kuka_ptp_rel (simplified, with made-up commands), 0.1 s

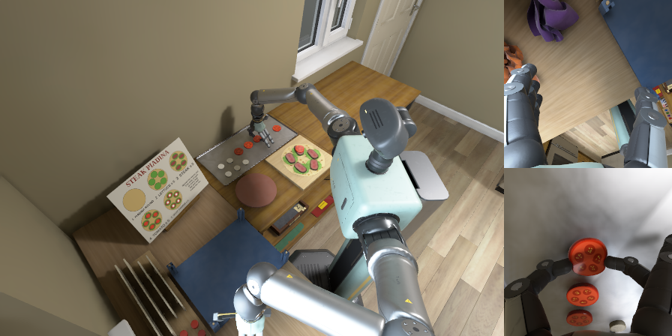R joints 61 78 -86 58 -68 8 -72, 383 -701 12, -2 1 -100, -80 60 2, 40, tips 0 -29 129, 23 98 134, 0 28 132, -23 100 131. L joints -24 130 24 117 -66 29 -129, 450 367 296, 0 0 -100, 0 -100 0, 126, tips 0 76 145, 23 -74 147, 0 -74 147, -23 -74 147. Torso joints 803. Base. Camera 457 542 1216, -2 -64 -77, -100 3 1

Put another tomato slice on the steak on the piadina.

R: GRIP(24.3)
R: SET_ring({ring_x 0.0, ring_y -1.2, ring_z 1.2})
